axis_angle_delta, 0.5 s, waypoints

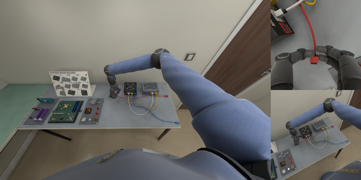R 741 213 861, -1 1 -100, -85 52 1, 6, tips 0 -16 158, 15 9 158, -15 17 161. Base. Camera 136 -2 1699, 63 -1 -77, -1 -100 0

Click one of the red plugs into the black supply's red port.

position: -2.5 -5.3 0.8; rotation: -0.01 0.00 -1.00 33.8; gripper: 0.0; thumb: 0.0 0.9 -0.5; index: 0.0 -0.3 -0.1; middle: 0.0 -1.1 -0.5
base: 0.0 0.0 0.0
